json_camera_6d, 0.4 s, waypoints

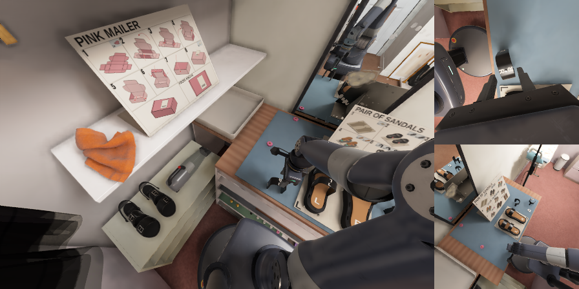R 280 145 613, 0 60 80, 34 -75 56, 47. Base. Camera 707, 0 -59 -81
{"arm": {"position": [0.280, 0.145, 0.613], "rotation": [-0.940, -0.275, 0.201, 0.341, -0.755, 0.560], "gripper": 0.047}, "base": [0.000, 0.000, 0.000]}

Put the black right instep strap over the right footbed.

{"arm": {"position": [0.280, 0.167, 0.641], "rotation": [-0.940, -0.277, 0.200, 0.341, -0.759, 0.554], "gripper": 0.047}, "base": [0.000, 0.000, 0.000]}
